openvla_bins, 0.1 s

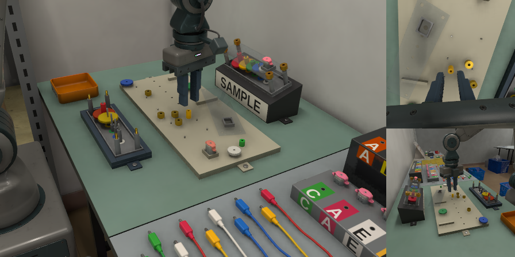R -9 -68 852, -2 85 53, -72 35 -60, 23. Camera 1275, 1 -85 -53

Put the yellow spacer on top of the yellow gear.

128 130 130 128 128 128 53
